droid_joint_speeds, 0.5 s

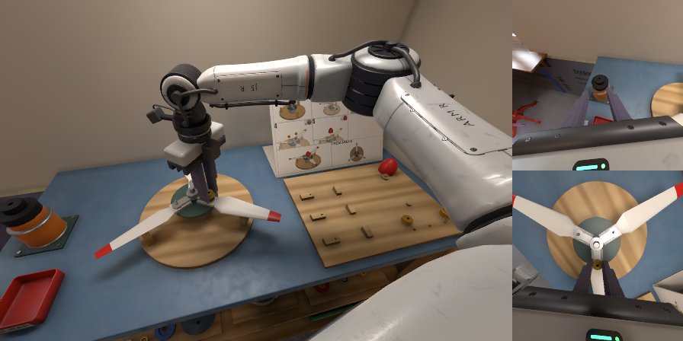R joints 100 23 -100 84 -80 85 26, 506 -96 109, 0 0 -100, 56 -83 0, 24. L joints 96 69 -85 127 -126 77 68, 542 304 225, 74 9 -67, 12 -99 0, 43. Torso joints 376. Base. Head -28 42. Camera 144 -39 492, 66 -35 -67, -47 -88 0

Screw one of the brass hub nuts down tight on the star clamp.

[0.05, -0.01, -0.09, 0.00, 0.06, -0.06, 2.03, 1.00, 0.00, 0.00, 0.00, 0.00, -0.01, 0.00, 0.00, 0.66, 0.002, 0.000, 0.000, 0.000, 0.00, 0.00]
